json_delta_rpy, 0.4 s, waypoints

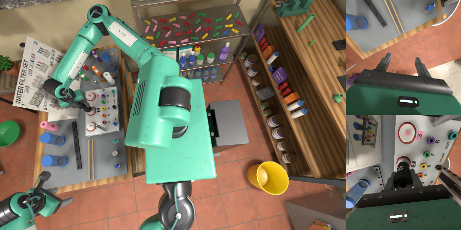R 555 -246 1031, 0 1 -100, -93 -38 0, 40. L 544 199 1129, -1 0 -100, -87 50 1, 69. Base. Camera 65 118 1836, -1 -31 -95, -100 8 -1

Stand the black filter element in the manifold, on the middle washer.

{"right": {"position": {"x": 0.3, "y": -0.1, "z": -17.9}, "rotation": {"roll": 0.4, "pitch": 0.4, "yaw": 0.0}, "grip": 0.32}, "left": {"position": {"x": 0.0, "y": -0.1, "z": 0.0}}, "base": {"forward": 0.0, "left": -0.2, "turn_left": 0.0}}
